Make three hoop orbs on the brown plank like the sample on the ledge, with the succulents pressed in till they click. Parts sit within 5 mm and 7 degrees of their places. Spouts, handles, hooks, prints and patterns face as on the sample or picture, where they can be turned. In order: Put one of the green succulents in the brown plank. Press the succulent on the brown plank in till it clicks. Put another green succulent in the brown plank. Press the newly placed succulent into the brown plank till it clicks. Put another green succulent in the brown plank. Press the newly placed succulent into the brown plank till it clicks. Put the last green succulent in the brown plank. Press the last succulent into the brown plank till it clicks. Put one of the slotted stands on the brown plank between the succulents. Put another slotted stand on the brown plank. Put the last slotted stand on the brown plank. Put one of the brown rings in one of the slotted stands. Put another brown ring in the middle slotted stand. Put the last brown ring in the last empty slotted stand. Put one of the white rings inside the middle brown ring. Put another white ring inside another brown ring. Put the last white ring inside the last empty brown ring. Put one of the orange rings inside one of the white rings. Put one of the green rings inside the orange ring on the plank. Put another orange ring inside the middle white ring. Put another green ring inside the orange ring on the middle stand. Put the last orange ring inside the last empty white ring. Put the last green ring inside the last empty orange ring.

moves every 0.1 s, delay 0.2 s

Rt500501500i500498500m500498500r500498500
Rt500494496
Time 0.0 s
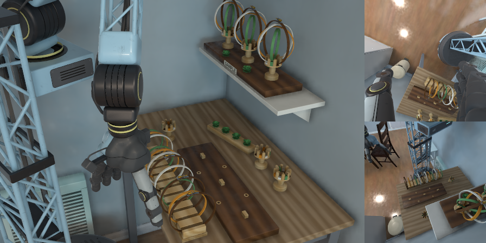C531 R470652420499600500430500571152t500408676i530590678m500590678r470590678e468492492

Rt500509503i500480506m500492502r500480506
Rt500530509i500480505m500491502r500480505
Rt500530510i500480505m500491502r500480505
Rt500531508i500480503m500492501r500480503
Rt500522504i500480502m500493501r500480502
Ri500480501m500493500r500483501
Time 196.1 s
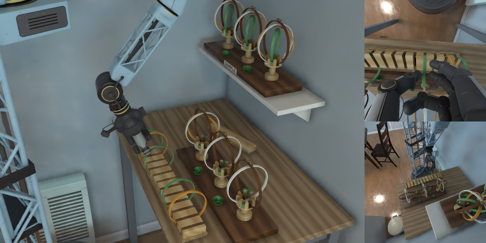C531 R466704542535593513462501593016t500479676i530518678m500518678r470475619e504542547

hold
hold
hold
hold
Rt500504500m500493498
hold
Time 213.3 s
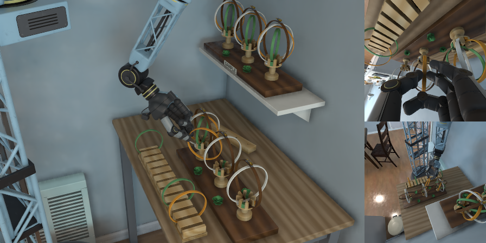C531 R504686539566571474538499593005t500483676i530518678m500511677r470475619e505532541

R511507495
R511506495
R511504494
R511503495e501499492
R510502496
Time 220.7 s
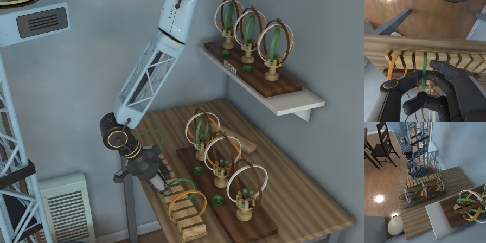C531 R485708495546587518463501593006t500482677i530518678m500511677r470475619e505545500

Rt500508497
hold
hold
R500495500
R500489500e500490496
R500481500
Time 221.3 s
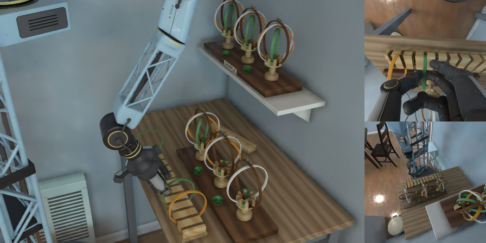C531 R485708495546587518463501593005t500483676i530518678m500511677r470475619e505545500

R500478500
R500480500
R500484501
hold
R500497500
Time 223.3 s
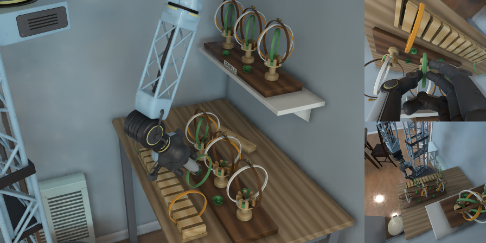C531 R506688495540578548424499565005t500483676i530518678m500511677r470475619e503526497

R529492505505483498500
R526496506505486498500
R519500508504491498500
R512503509502495499500
R506502507
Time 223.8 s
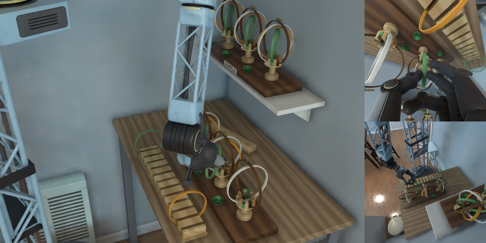C531 R520685498526572565409497540005t500483676i530518678m500511677r470475619e503527497

R502501504
hold
hold
hold
R500501501502500499500
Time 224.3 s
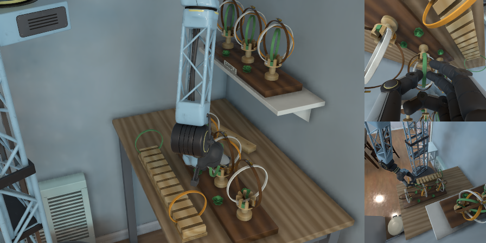C531 R522685500524571566407497538005t500483676i530518678m500511677r470475619e504529499

R501503501503500498500
R502506501505500498500
R503507503507500497500
R502507505508500497500
R502506505507500496500
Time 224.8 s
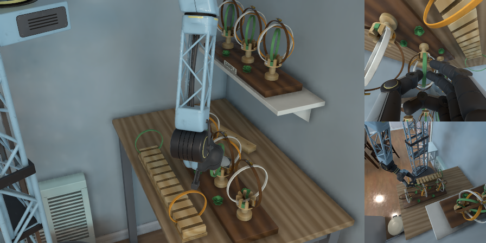C531 R523687500526567569407497538005t500483676i530518678m500511677r470475619e503532496

R502506505507500497500
R502507505507500497500
R501507506506500497500
R502505504505500497500
R502505504505500498500
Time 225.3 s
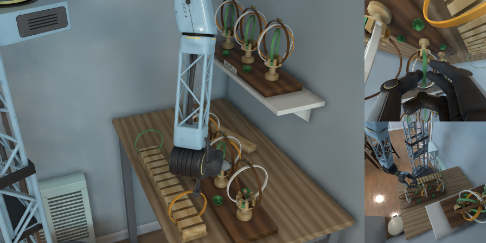C531 R524690503529556577407497537005t500483676i530518678m500511677r470475619e502541489

R502505504505500498500
R502505505505501497500
R502504504505501497500
R502504504506500498500
R501504504505500498500
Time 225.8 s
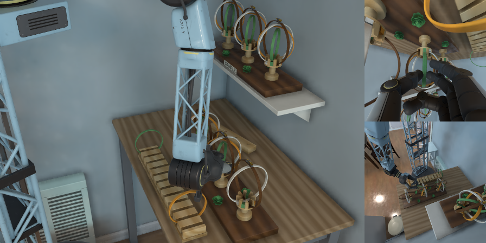C531 R525693506532548582407498537005t500483676i530518678m500511677r470475619e501548485

R501505505505500497500
R502504505505500497500
R502504505505500498500
R502504506504500498500
R503504507503500499500
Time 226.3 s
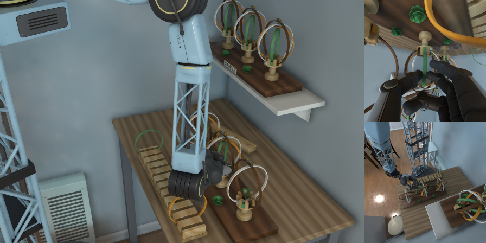C531 R526695508533539586407498537005t500483676i530518678m500511677r470475619e499555481

R503505508
R502503506
hold
R500499500
hold
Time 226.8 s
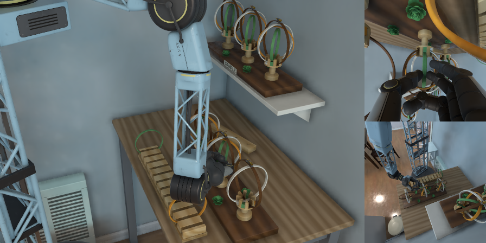C531 R527697511533536587407498537005t500483676i530518678m500511677r470475619e498560481

hold
Rt500493500m500503500
Rt500495499
Rm500503500
Rt500497500m500504500
Rt500499501m500505501
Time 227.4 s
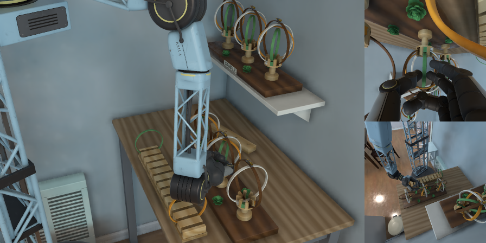C531 R527696511533536587407498537010t500480676i530518678m500513677r470475619e498560481

Rt500501501
hold
Rm500501500
hold
hold
R498499496
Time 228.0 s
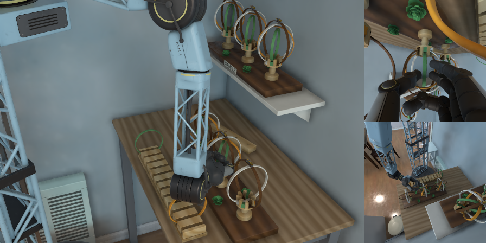C531 R527696511533536587407498537016t500479676i530518678m500518678r470475619e498560481

R495497490
R490495485499501500500
R485493484497502501500
R477491490493504503500
R471490497490506505500
R469490500487509506500e506462509
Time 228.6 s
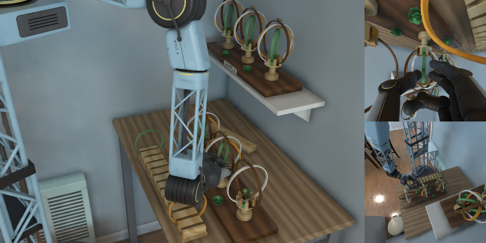C531 R524695506535538586408498538016t500479676i530518678m500518678r470475619e498557479

R469492498486510507500e505463509
R471493493486511508500
R473494489487512508500
R475495485488512509500
R477497483488513509500
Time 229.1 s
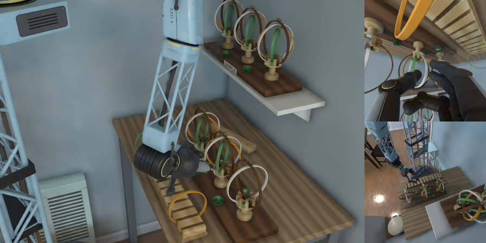C531 R509691503542558570415499552016t500479676i530518678m500519678r470475619e500539482

R480498481489513509500
R481499480489513510500
R482500479490514510500
R482502479490514511500
R484504478491514511500
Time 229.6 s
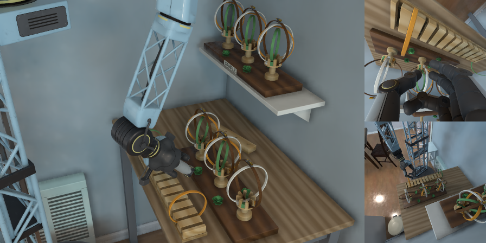C531 R498690494545577546429499570016t500479676i530518678m500519678r470475619e501528487

R485505478491514511500e502490513
R487508478492514512500e502492512
R488510479492514512500e502495511
R493513481493513511500e502499509
R495515485495511510500e502504507
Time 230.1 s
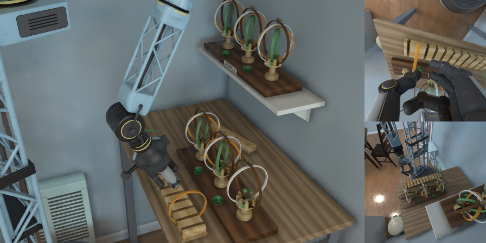C531 R489692482537590523448500586016t500479676i530518678m500519678r470475619e502523493

R500514491497507507500
R503512496498504504500
R503508499
hold
hold
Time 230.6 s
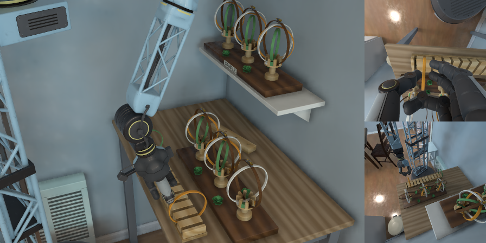C531 R488699475527596511463500593016t500479676i530518678m500519678r470475619e503525495

hold
R502503501
R504507502
R506510502
R507511502
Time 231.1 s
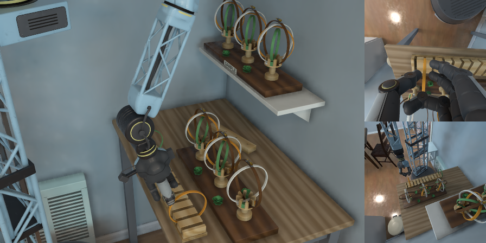C531 R488700475527596510463500593016t500479676i530518678m500519678r470475619e503526496

R507510502
R506508502
R503505502
R500502501
hold
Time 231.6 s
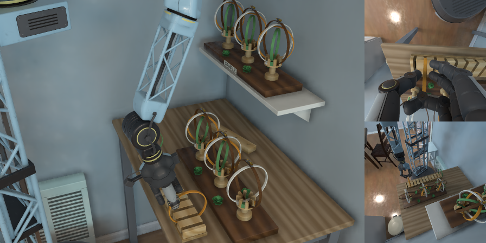C531 R491705476527596510463500593016t500479676i530518678m500519678r470475619e503530497

R500500500500499500500
R500500500
hold
Rt500504500m500494499
hold
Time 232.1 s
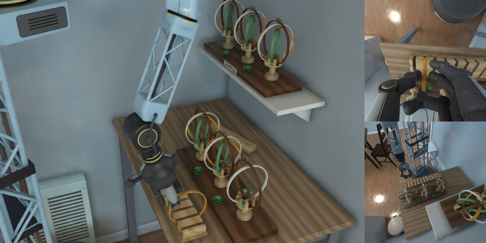C531 R491706476527596510462500593016t500479676i530518678m500519678r470475619e504531497

Rm500494499
Rm500494499
Rm500494499
Rt500502499m500493498
Rt500504498m500492497
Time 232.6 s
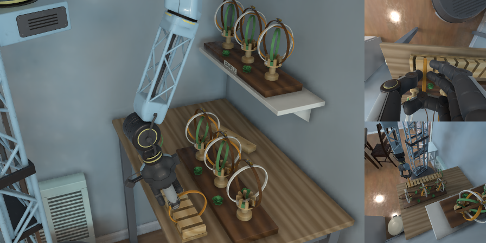C531 R491706476527596510462500593007t500482676i530518678m500513677r470475619e504531497

Rt500505498
Rt500506497m500492497
Rt500507497
hold
hold
R500494500
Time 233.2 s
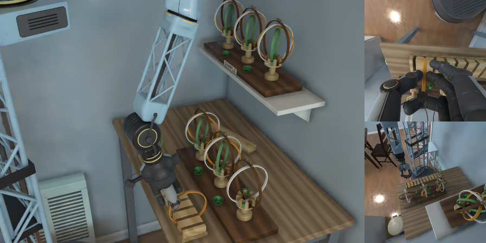C531 R491706476527596510462500593005t500483676i530518678m500511677r470475619e504531497

R500488500
R500481500
R499478500
R500480500e497480500
R499485500e497484498
R500492500e498491498
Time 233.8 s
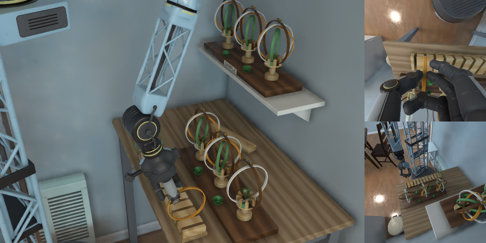C531 R491698476527596510462501593005t500483676i530518678m500511677r470475619e503522498

Re499496499
hold
hold
hold
R501499501500502499500
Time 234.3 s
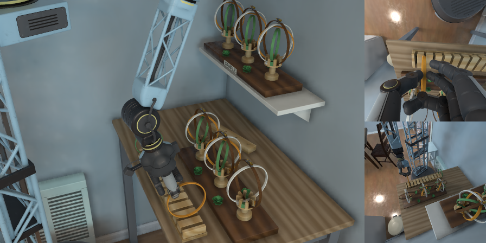C531 R491695476527596510462500593005t500483676i530518678m500511677r470475619e502520497

R503498504501504498500
R506496508501506496500
R510494512502509495500
R513493517503512493500
R516492520503515491500
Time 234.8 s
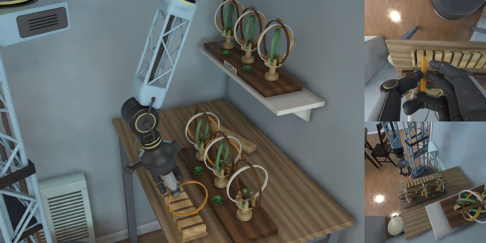C531 R493694477530595510467501594005t500483676i530518678m500511677r470475619e502520498

R515492520502516491500
R516492520502516491500e502499510
R516492519502516491500
R517492518502516490500
R517493518502516490500
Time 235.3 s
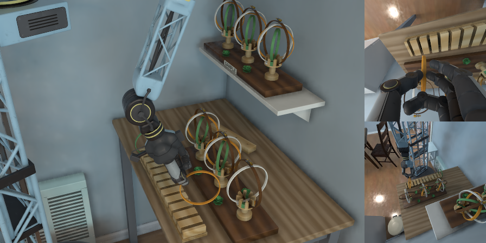C531 R501690487544590504491500600005t500483676i530518678m500511677r470475619e503519503

R517493519501516490500
R518493518500516490500
R519493517499515491500e503503523
R519495513499513492500e502504519
R519497510498510493500e502505517
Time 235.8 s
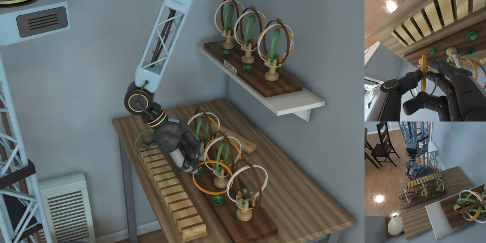C531 R510686495558581492519496598005t500483676i530518678m500511677r470475619e504520511

R515501505498507495500
R513502501
R507503499500501499500
hold
hold
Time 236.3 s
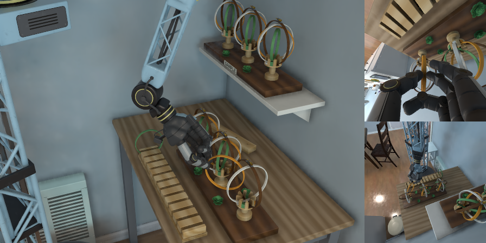C531 R518685499564575480534496594005t500483676i530518678m500511677r470475619e505522518

hold
R503502499
R507504496
R511505495
R512505495
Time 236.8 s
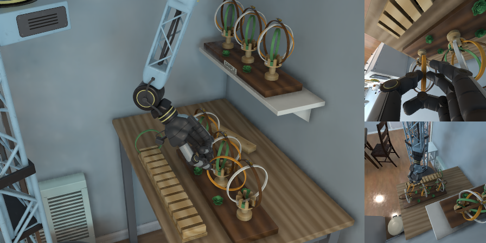C531 R519686499564574480534495594005t500483676i530518678m500511677r470475619e505522518

R512505495
R511504494
R510503495
R510502496
R510502497
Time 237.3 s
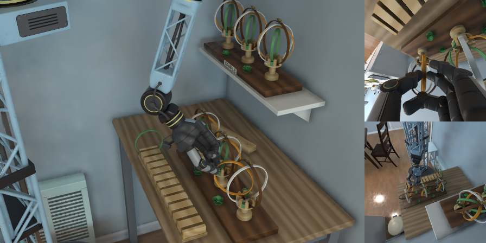C531 R525689496564574480534496594005t500483676i530518678m500511677r470475619e505524517

R509501496e499500493
R509501496
R510500496
R510500496
R509501496
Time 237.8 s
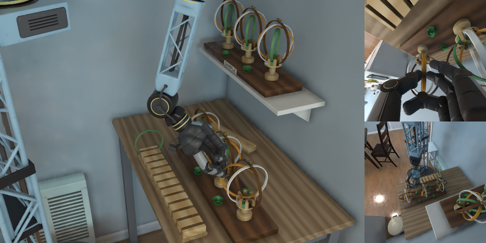C531 R530690494564574480534495594005t500483676i530518678m500511677r470475619e505524515

R508503496
R507503497
hold
R501501500
R500500500
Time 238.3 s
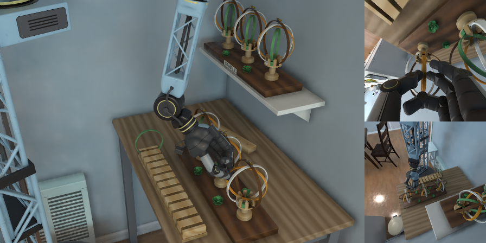C531 R535691492564575480534495594005t500483676i530518678m500511677r470475619e505524515

hold
hold
Rt500496500m500503500
Rt500494500
Rt500493500m500503500
Rt500496500m500503500
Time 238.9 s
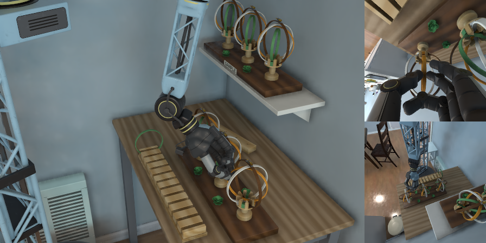C531 R535691492564575480534495594006t500483676i530518678m500512677r470475619e505524515

Rt500500501m500505500
hold
Rt500502500m500503501
hold
hold
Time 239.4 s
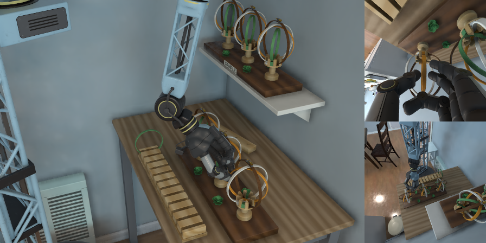C531 R535691492564574480534495594016t500478676i530518678m500518677r470475619e505524515

R496497501
R491494503
R484490507500499501500
R477488510500498502500e498489502
R469489517501495504500e498487502
R463492523502492506500e498489503
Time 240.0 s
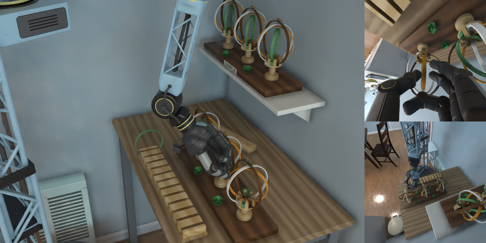C531 R532689493564575481534496594017t500479676i530518678m500519678r470475619e505522515

R459496529502489508500e499491509
R459499533501488509500e499494512
R460501536501488509500
R462502538501489509500
R463502540501489509500e500496526
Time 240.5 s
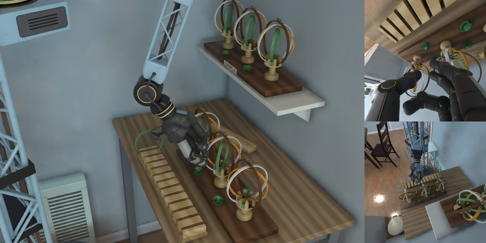C531 R513685505557582491520497598017t500479676i530518678m500519678r470475619e504517519

R464503541500489509500e499499528
R464505541500490509500e498502532
R465506542500490508500e498503535
R465505542499490508500e496503538
R465505542498489507500e495504542
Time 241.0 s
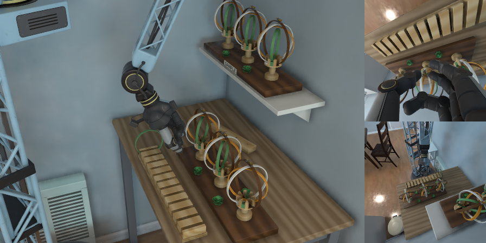C531 R494687525545589501502498600017t500479676i530518678m500519678r470475619e504517533

R464506542498490506500e493508545
R464507541498490505500e492510545
R463509540498490504500
R462510539499490503500
R460512537500490501500e487526546
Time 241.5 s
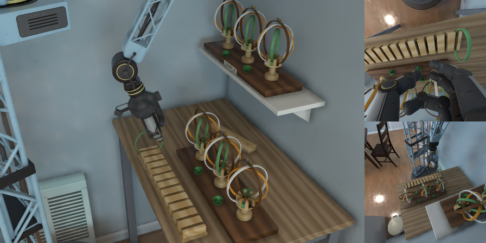C531 R476690546534594505484500599017t500479676i530518678m500519678r470475619e501520554

R461514534500490498500e487533543
R466515529501491497500
R472515525502492496500
R483514516501495497500
R493512509501497498500
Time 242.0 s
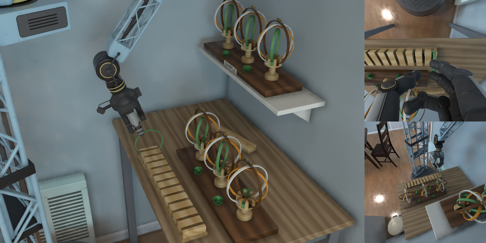C531 R457696564533594510468501595017t500479676i530518678m500519678r470475619e494534577

R499507504
hold
hold
hold
R503503500
